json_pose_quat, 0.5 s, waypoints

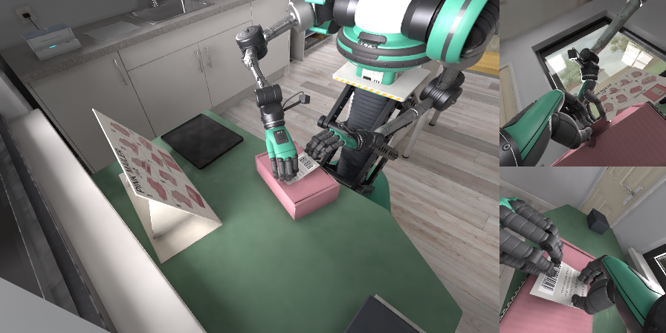R 531 33 85, 0 1 -100, 45 89 1, 29, tips 17 25 125, 21 69 125, 4 69 125, -12 70 122, -27 72 109. L 447 55 104, 89 -26 -37, -34 15 -93, 23, tips 15 -27 124, 21 -65 125, 4 -65 125, -12 -66 121, -27 -68 109. Base. Camera 934 381 643, -43 -56 -71, -73 67 -9
{"right": {"position": [0.531, 0.033, 0.085], "rotation": [0.002, -0.230, -0.973, -0.004], "gripper": 0.029, "thumb": [0.017, 0.025, 0.125], "index": [0.021, 0.069, 0.125], "middle": [0.004, 0.069, 0.125], "ring": [-0.012, 0.070, 0.122], "little": [-0.027, 0.072, 0.109]}, "left": {"position": [0.447, 0.055, 0.104], "rotation": [0.347, -0.481, 0.674, -0.440], "gripper": 0.023, "thumb": [0.015, -0.027, 0.124], "index": [0.021, -0.065, 0.125], "middle": [0.004, -0.065, 0.125], "ring": [-0.012, -0.066, 0.121], "little": [-0.027, -0.068, 0.109]}, "base": [0.000, 0.000, 0.000]}

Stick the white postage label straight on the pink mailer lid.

{"right": {"position": [0.531, 0.031, 0.074], "rotation": [0.001, -0.229, -0.973, -0.006], "gripper": 0.032, "thumb": [0.012, 0.022, 0.125], "middle": [0.004, 0.070, 0.125], "ring": [-0.013, 0.069, 0.122]}, "left": {"position": [0.430, 0.061, 0.104], "rotation": [0.346, -0.483, 0.675, -0.438], "gripper": 0.022, "thumb": [0.015, -0.028, 0.124], "index": [0.021, -0.065, 0.126], "ring": [-0.012, -0.065, 0.121]}}
